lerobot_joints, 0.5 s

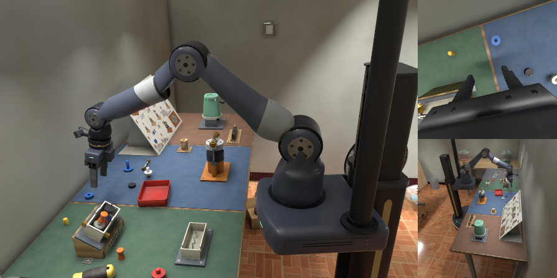R joints 13 59 55 1 55 -5, 679 -138 109, 19 -3 -98, -15 -99 0, 64. Torso joints 523. Base. Camera 309 860 668, 0 -92 -40, -100 2 -5
{"j1.pos": 13.0, "j2.pos": 58.5, "j3.pos": 55.2, "j4.pos": 1.3, "j5.pos": 55.2, "j6.pos": -4.8, "grip.pos": 59, "t1.pos": 522.9, "forward.pos": 0.0, "left.pos": 0.0, "turn_left.pos": 0.0}

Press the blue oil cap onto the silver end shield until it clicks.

{"j1.pos": 17.0, "j2.pos": 74.5, "j3.pos": 32.6, "j4.pos": 1.9, "j5.pos": 59.0, "j6.pos": -7.3, "grip.pos": 59, "t1.pos": 523.0, "forward.pos": 0.0, "left.pos": 0.0, "turn_left.pos": 0.0}
